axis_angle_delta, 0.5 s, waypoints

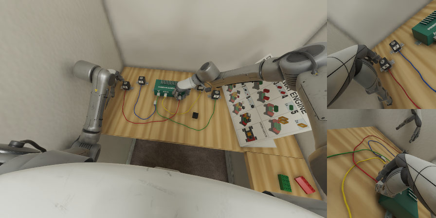R 604 -11 40, -2 8 -100, -19 98 8, 10, tips 16 38 134, 26 64 136, 6 65 136, -11 47 60. L 558 353 121, 0 0 -100, -100 0 0, 104, tips 9 10 133, 25 -112 135, 6 -113 135, -11 -113 131. Camera 124 13 664, 52 9 -85, 17 -99 0

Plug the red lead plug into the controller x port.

right position: 0.4 -0.1 0.0; rotation: 0.19 -0.98 0.02 0.2; gripper: 0.0; thumb: 0.1 1.5 -0.5; index: -0.1 -0.8 -0.3; middle: 0.0 -0.8 -0.3; ring: 0.0 0.0 0.0
left position: 0.0 0.0 0.0
